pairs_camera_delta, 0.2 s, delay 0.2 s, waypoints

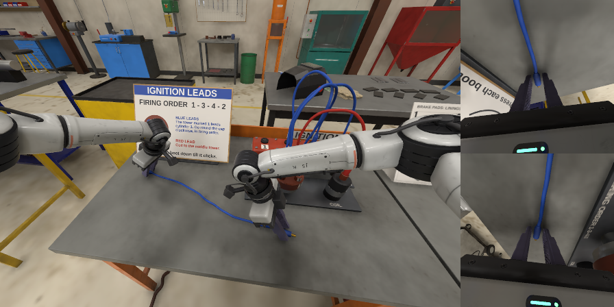R 159 229 483, 47 77 44, 34 -61 71, 26. L -335 70 668, -46 52 72, -40 60 -69, 25. Base. Camera 505, 0 -76 -65

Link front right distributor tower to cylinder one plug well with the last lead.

R: position x=+0 y=+1 z=+1 rotation rx=+0.1 ry=+0.1 rz=-0.3 grip=-26 | L: position x=+1 y=-1 z=+1 rotation rx=-0.1 ry=+0.1 rz=+0.0 grip=-25
